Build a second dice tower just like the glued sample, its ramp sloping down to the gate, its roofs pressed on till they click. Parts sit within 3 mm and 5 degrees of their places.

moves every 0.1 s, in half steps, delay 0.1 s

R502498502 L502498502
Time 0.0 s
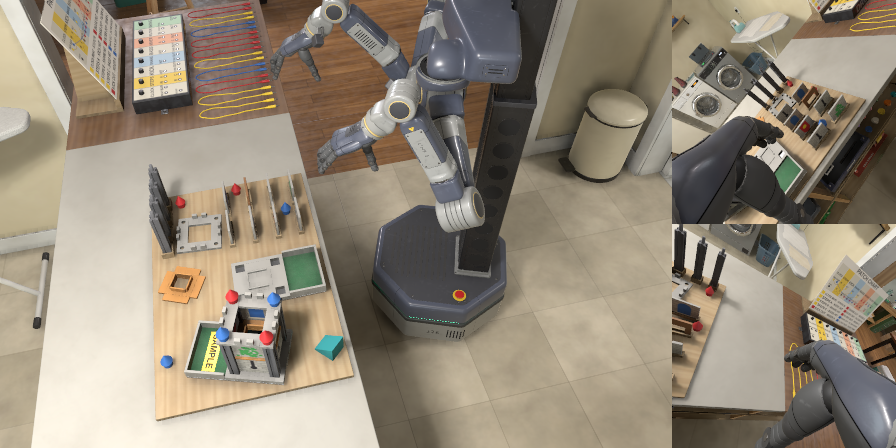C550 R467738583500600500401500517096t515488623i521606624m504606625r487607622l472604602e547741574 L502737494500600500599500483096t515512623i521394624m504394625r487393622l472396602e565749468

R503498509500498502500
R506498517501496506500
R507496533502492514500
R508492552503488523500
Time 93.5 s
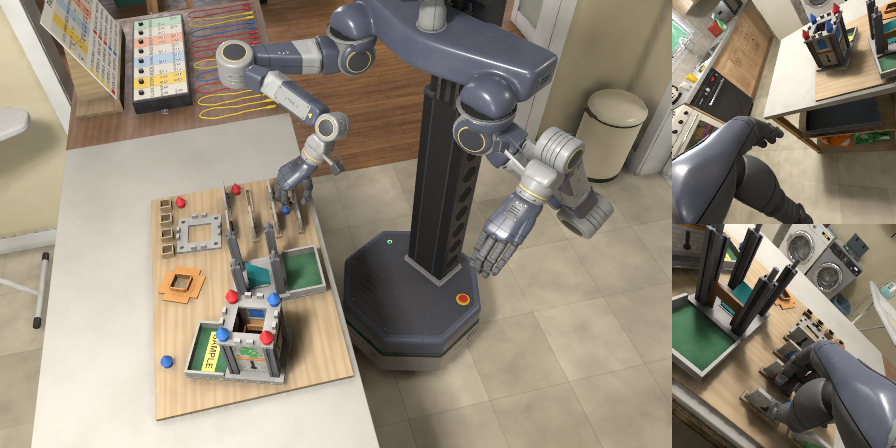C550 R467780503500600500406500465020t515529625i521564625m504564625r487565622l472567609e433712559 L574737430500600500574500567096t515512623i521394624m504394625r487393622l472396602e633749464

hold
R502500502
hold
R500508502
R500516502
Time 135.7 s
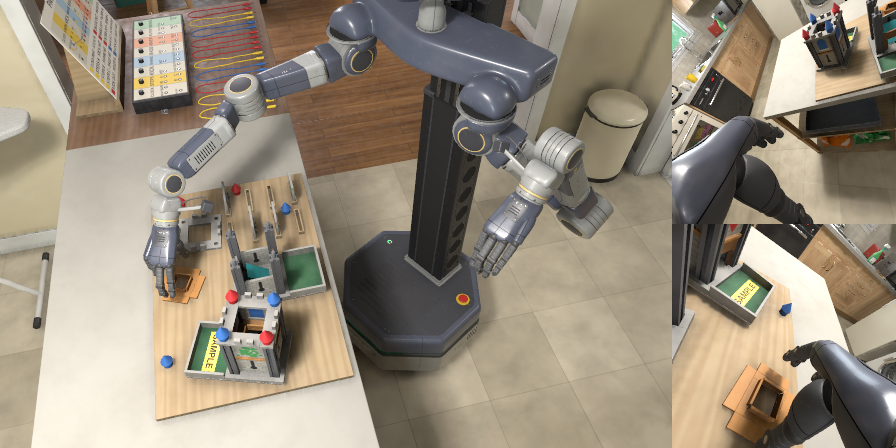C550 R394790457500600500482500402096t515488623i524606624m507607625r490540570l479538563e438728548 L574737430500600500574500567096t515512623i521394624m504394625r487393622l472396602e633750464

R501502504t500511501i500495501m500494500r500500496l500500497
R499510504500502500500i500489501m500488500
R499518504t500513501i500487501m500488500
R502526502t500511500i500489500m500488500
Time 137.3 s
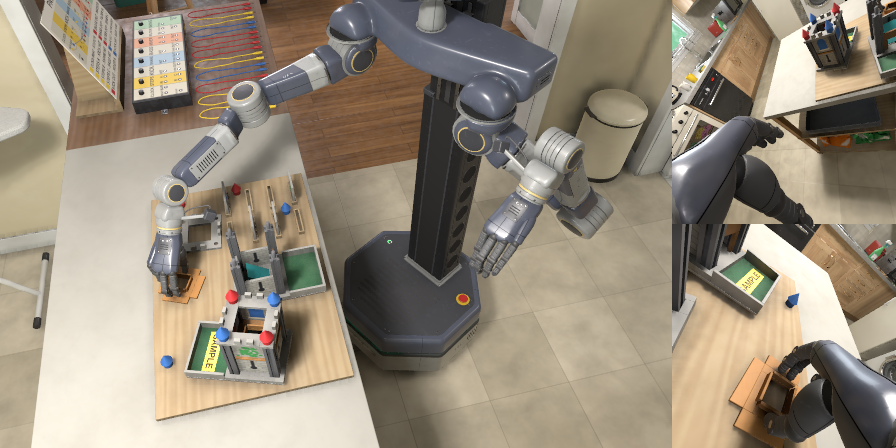C550 R394798457500600500481500402050t515515624i524581626m506579625r490541566l479539559e439732546 L574737430500600500574500567096t515512623i521394624m504394625r487393622l472396602e633750464

Rt500504500i500495500m500495500
Rt500499500i500494500m500500499
Ri500494500m500501500
Rt500504499i500498499m500498499
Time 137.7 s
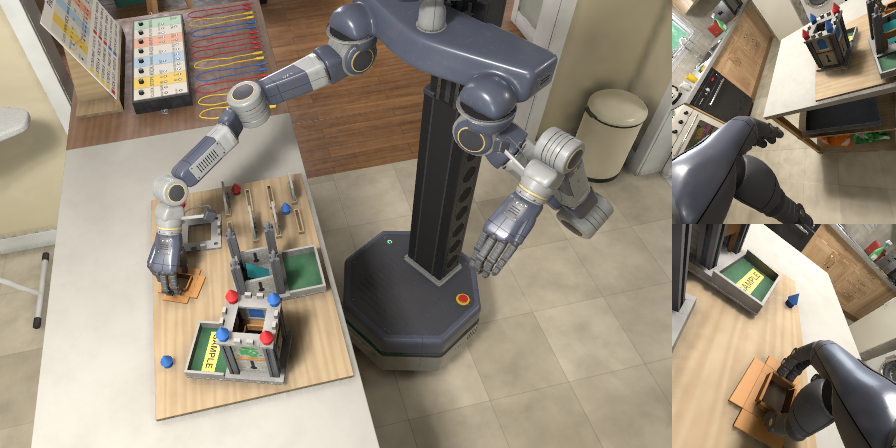C550 R394798457500600500481500402047t515514625i524575626m506577625r490541566l479539559e439732546 L574737430500600500574500567096t515512623i521394624m504394625r487393622l472396602e633750464

Rt501511499i499498499m500495499r500500499l500500499
Rt501515498i499496499m500493499r500500497l500500497
Rt501513498
Ri500494499r500500497l501500497
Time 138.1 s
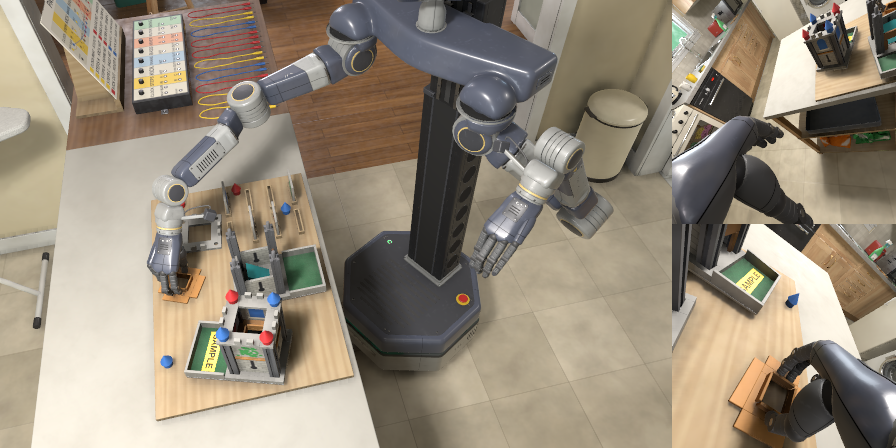C550 R394798457500600500481500402044t515517624i524576625m506576625r490540564l479539557e439732546 L574737430500600500574500567096t515512623i521394624m504394625r487393622l472396602e633750464

Rr500500497
Rl501501498
Ri499494499r500500497l500500498
R502490502
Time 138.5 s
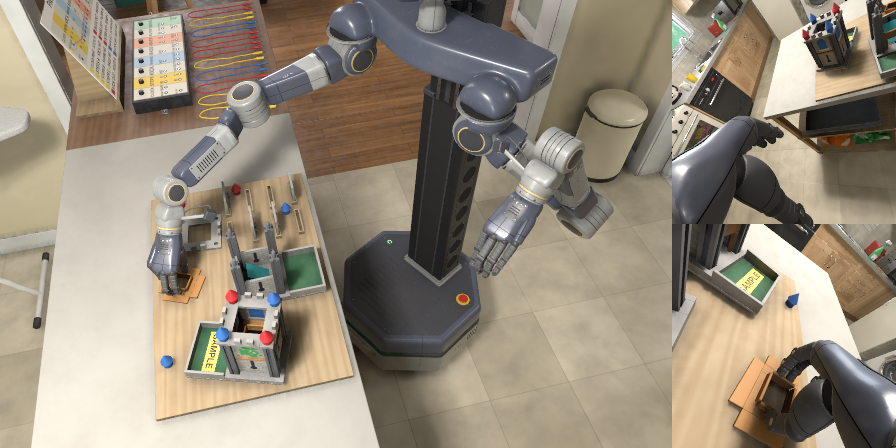C550 R394798457500600500481500402043t515517624i524575625m506575625r490540560l479540554e439732546 L574737430500600500574500567096t515512623i521394624m504394625r487393622l472396602e633750464

R502476502r500501497l500500498
R501450504500502500500
R503424505
R510408503500506500500m500493498r500501499l500501499e483444520
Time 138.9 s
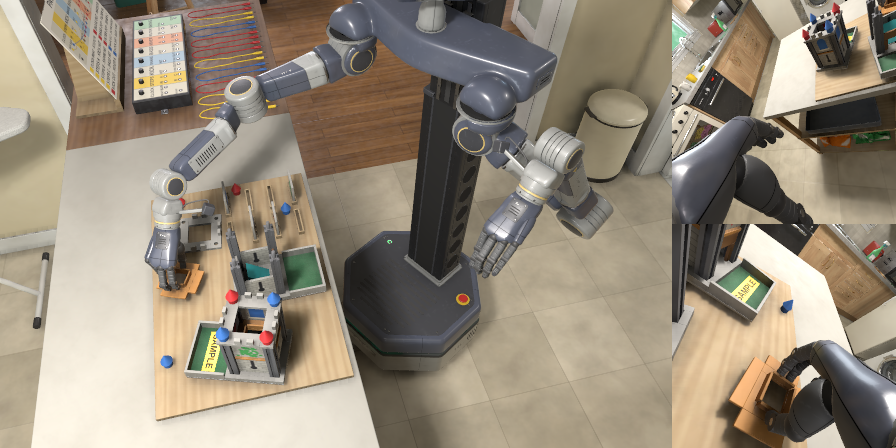C550 R395785457500600500480500402043t515517624i524575625m506575625r490541557l479540552e437727549 L574737430500600500574500567096t515512623i521394624m504394625r487393622l472396602e633750464

R518398503500512498500e485434522
R528396502498518498500e488430526 Le498500498
R538400502498524500500r499501499l500501499e492426529
R546414503500530500500e499424520
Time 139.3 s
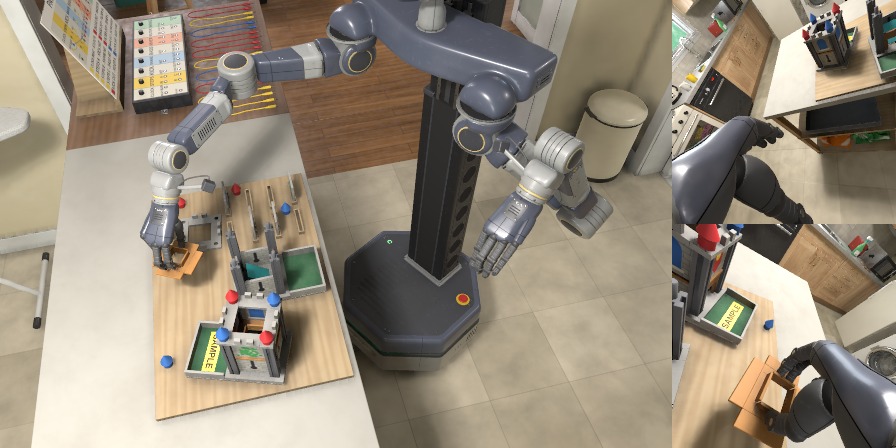C550 R401764457500600500465499406043t515517624i524575625m506575625r490542556l478541551e434711556 L574737430500600500574500567096t515512623i521394624m504394625r487393622l472396602e633750464

R552426504500534500500
R554440502500536498500
R554452502500536498500
R555462500500536500500
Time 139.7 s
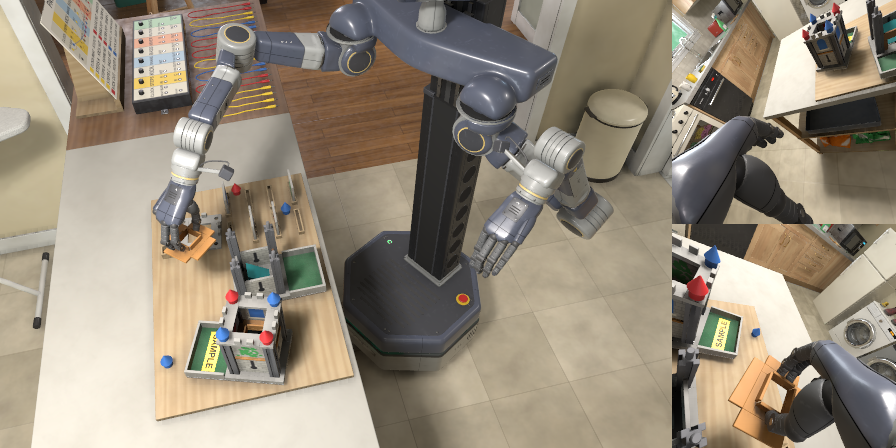C550 R412753457500600500444500417043t515517624i524575625m506575625r490542556l478542551e436696558 L574737430500600500574500567096t515512623i521394624m504394625r487393622l472396602e633750464

R554468502500538500500
R556476502500536498500
R556480502500536498500e514486474
R554482502500536500500e511500469
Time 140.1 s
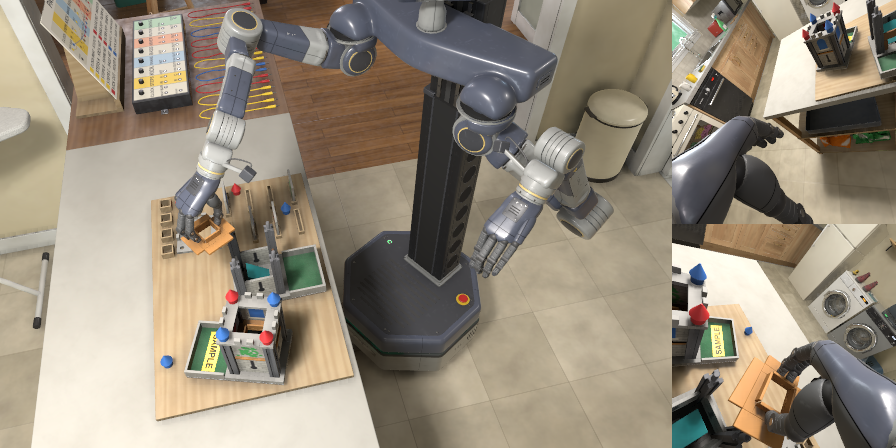C550 R424747457500600500423500436043t515517624i524575625m506575625r490542556l478542551e440687554 L574737430500600500574500567096t515512623i521394624m504394625r487393622l472396602e633750464

R554486502500536500500e512506461
R554492502502536498500e512512457
R554498502500536498500e517508456
R550506502500534500500
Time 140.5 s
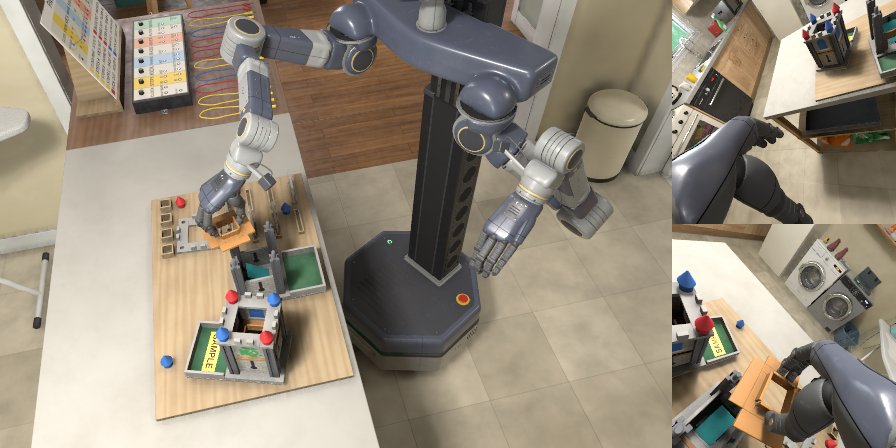C550 R436745457500600500409500460043t515517624i524575625m506575625r490542556l478542551e443689546 L574737430500600500574500567096t515512623i521394624m504394625r487393622l472396602e633750464

R546516503500530500500
R536530503500524500500
R524542504502516500500
R514538504502510500500
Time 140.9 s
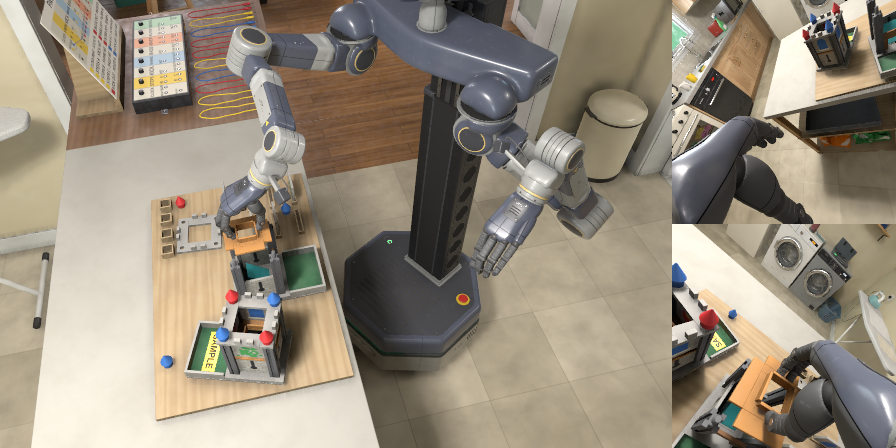C550 R444752457500600500403500477043t515517624i524575625m506575625r490542556l478542551e446691538 L574737430500600500574500567096t515512623i521394624m504394625r487393622l472396602e633750464

R506524503
R501512504
hold
hold
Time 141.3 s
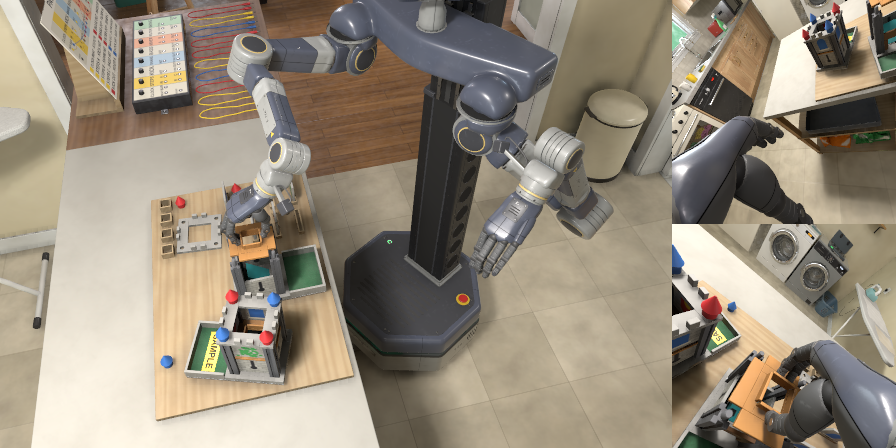C550 R444755457500600501402500479043t515517624i524575625m506575625r490542556l478542551e446693537 L574737430500600500574500567096t515512623i521394624m504394625r487393622l472396602e633749464

R500498502
hold
R500504502
R500510502502498500500
R498512502e503502496
R500510502
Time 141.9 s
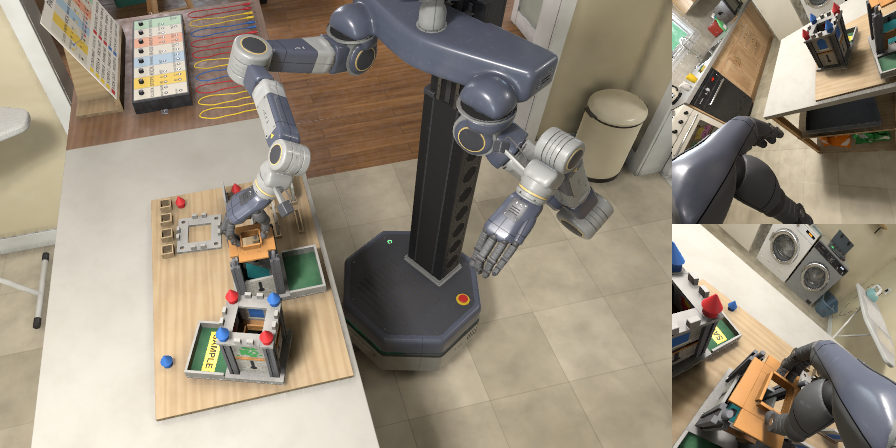C550 R444757457500600502402500478043t515517624i524575625m506575625r490542556l478542551e447694537 L574737430500600500574500567096t515512623i521394624m504394625r487393622l472396602e633750464

R500508502
R501510504t499512498
R499510504
R499510504
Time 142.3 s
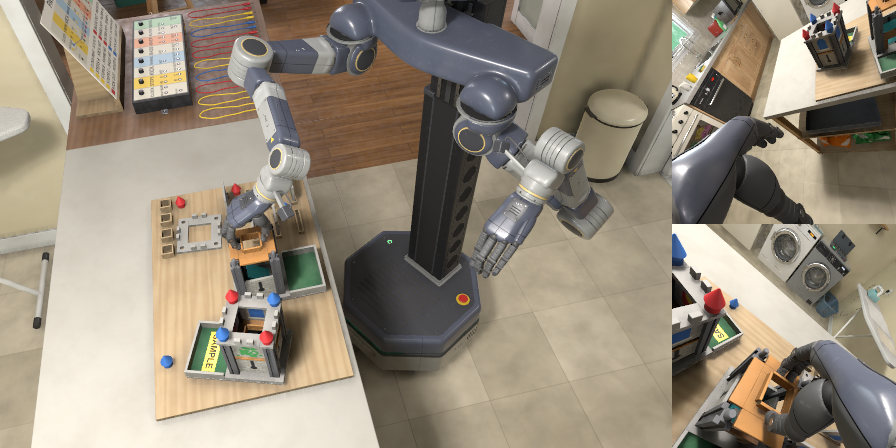C550 R444759457500600502402500478043t515517624i524575625m506575625r490542556l478542551e446695536 L574737430500600500574500567096t515512623i521394624m504394625r487393622l472396602e633750464

R499506504
hold
Rt501512499i500495500
hold
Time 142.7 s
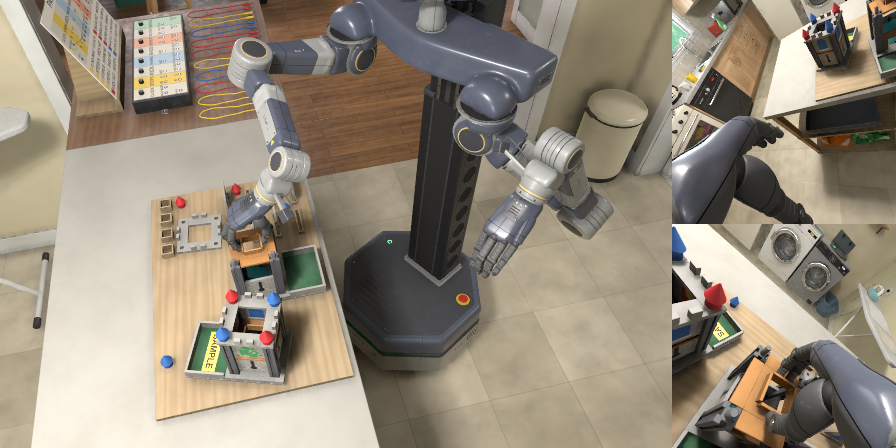C550 R444761457499600502402500478043t514517624i524575625m506575625r490542556l478542551e446695536 L574737430500600500574500567096t515512623i521394624m504394625r487393622l472396602e633750464

hold
R502506502
R502516502
R500530502
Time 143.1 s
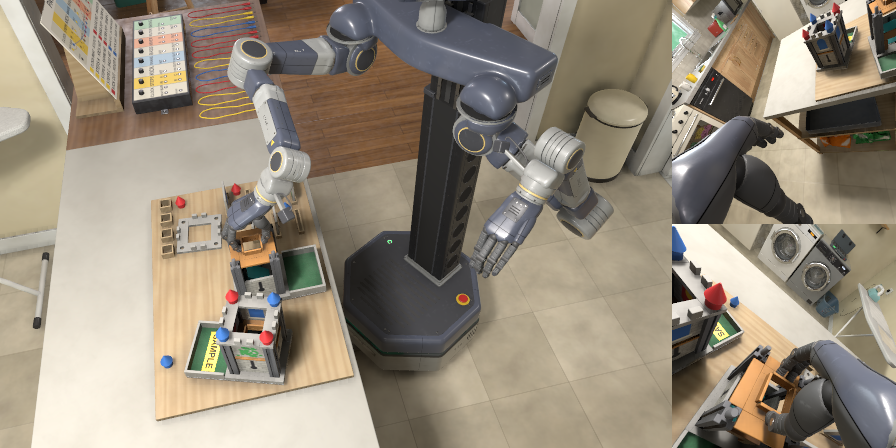C550 R444763457500600502402500478043t515517625i524575626m507575625r490542556l478542551e446696536 L574737430500600500574500567096t515512623i521394624m504394625r487393622l472396602e633750464

R500544502500502500500e501518490
R500546502
R502540502500502500500
R500530502
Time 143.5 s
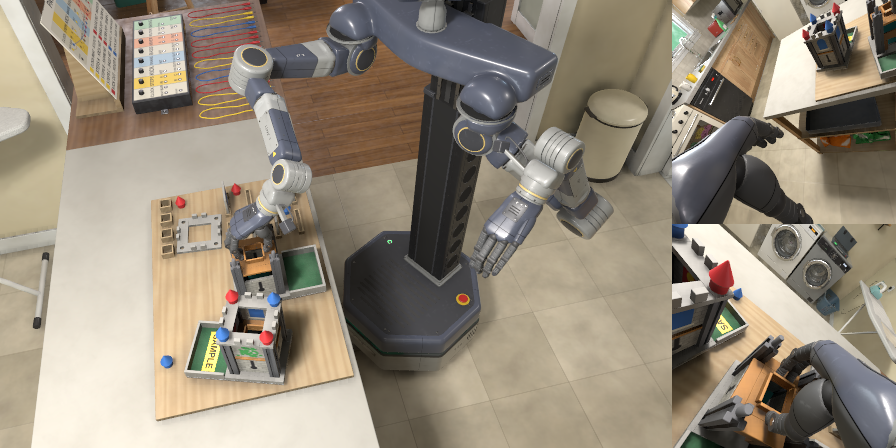C550 R444771457500600502402500479043t515517625i524575626m507575625r490542556l478542551e446701534 L574737430500600500574500567096t515512623i521394624m504394625r487393622l472396602e633750464

R499522504
R501514504t502512498m499493498
R501512504t502511498m499494498
R500508502t501505499i500498499m500497499
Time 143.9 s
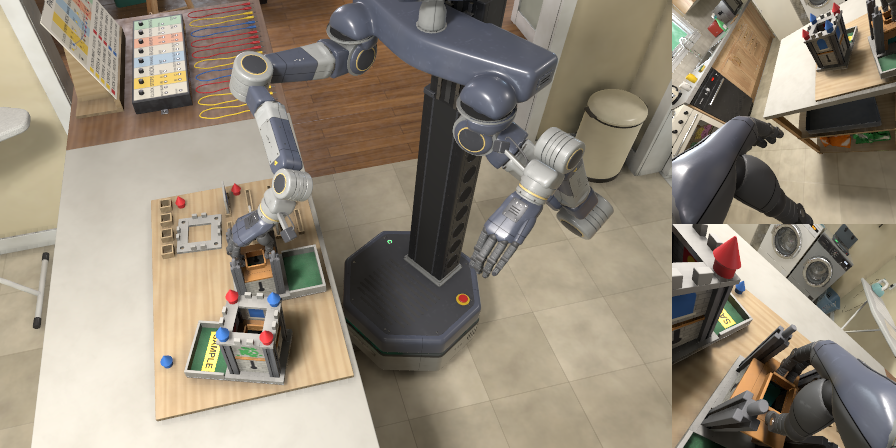C550 R444776457500600502402500479043t516517624i524575626m506575625r490542556l478542551e446703534 L574737430500600500574500567096t515512623i521394624m504394625r487393622l472396602e633750464

Rt499500500i500501500m501500500
Rt499499500i500502500m501502500
Rt499497500i500503500m500503500
Rt500496500i500504500m500504500
